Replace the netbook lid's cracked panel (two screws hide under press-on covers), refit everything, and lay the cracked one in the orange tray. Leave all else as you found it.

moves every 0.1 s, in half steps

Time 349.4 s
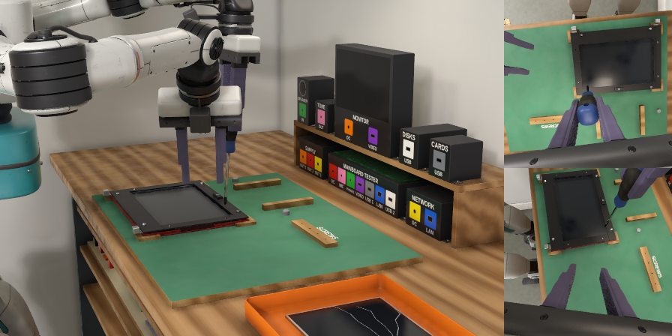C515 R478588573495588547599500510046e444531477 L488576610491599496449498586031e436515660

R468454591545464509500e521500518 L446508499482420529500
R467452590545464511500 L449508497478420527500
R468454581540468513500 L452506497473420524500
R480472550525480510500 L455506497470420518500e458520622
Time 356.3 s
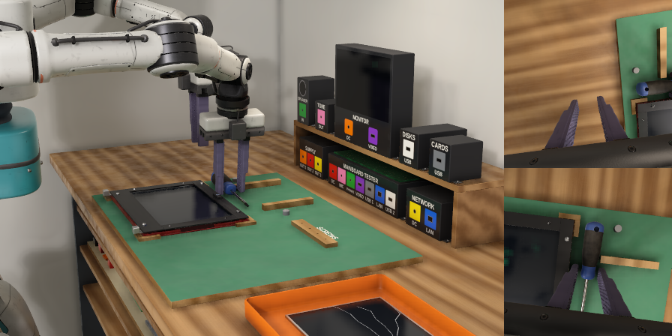C515 R487618652495599513593500537037e467534574 L467603700500600500539500408036e398517720

R500488500
R500474500
R503458495499502498500
R511452485499506498500 L506502495
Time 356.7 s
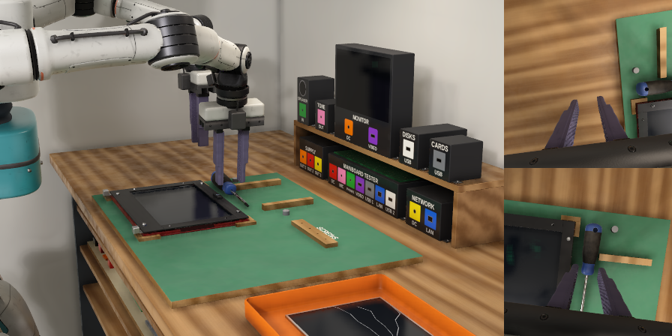C515 R487611651496599513593499536037e468530573 L468603700500600500539500408036e398517720

R531466462496514498500 L529508469
R551488440493524498500 L552514441
R565500425492530499500 L564518431
R566502421492530499500e514490461 L564520431
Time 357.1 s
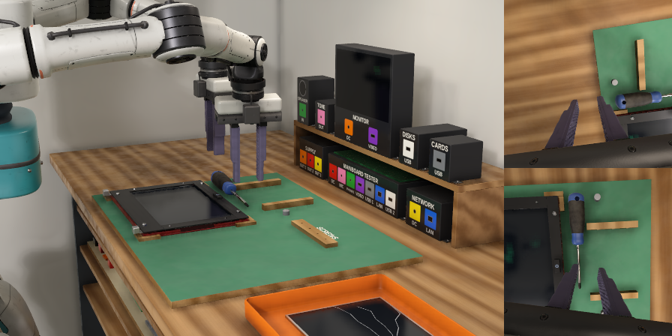C515 R499609637499600508598500517037e471527565 L479606687499600500539500408036e409518713

R565502422492532499500e511490464 L561520430
R563504421492532499500 L557516434
R563504421490532501500 L537510460
R560502426490530501500
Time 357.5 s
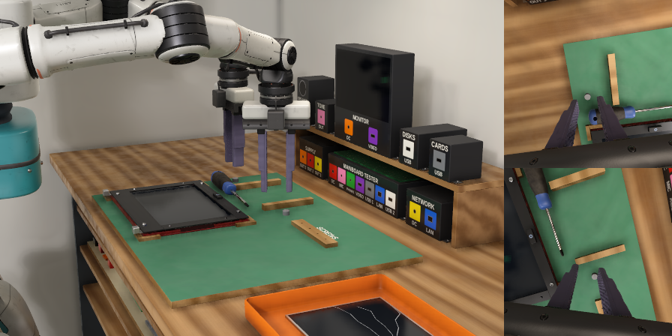C515 R513609619500600502600501493037e473526557 L489609676499600500539501408036e421522701

R534502457494518500500
R509502486
R502500499 L500500500
hold
R498502501 L500504500
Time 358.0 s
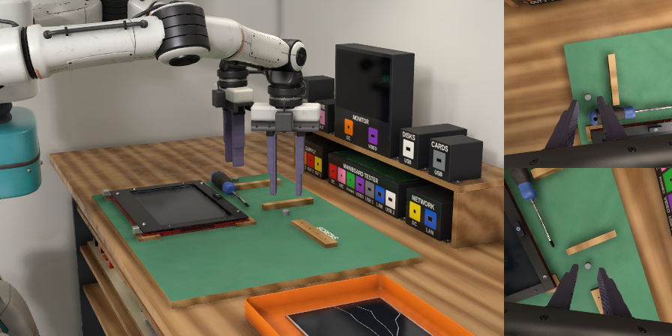C515 R516609616500600500599500488037e473526556 L489609676500600500539500408036e421522702

R498520501 L501520502
R500538500 L501536502
R501538502 L503536500
R500528500 L501528502
